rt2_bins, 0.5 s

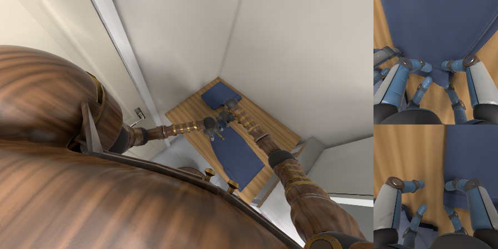R 704 -39 26, 20 -11 -97, -37 91 -17, 80, tips 0 -51 179, 46 0 177, 0 48 178, -50 0 179. L 552 23 28, 32 -16 -93, -88 -41 -24, 40, tips 0 33 174, 27 0 171, 0 -27 171, -27 0 171. Base. Camera 92 29 970, 39 20 -90, 46 -89 0

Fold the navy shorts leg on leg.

0 124 126 128 128 128 128 171 128 133 126 118 128 126 128 120 126 135 128 126 125 126 127 128 128 128 157 128 136 131 137 128 132 128 119 132 118 128 132 128 128 128
